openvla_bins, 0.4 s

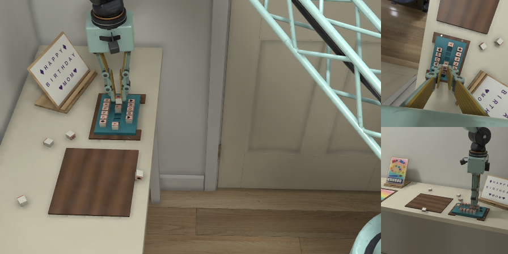R -208 -101 1473, 0 73 68, -100 5 -6, 17. Base. Camera 1035, 1 -71 -70

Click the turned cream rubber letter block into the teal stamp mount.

128 112 154 128 139 139 13 128 128 128
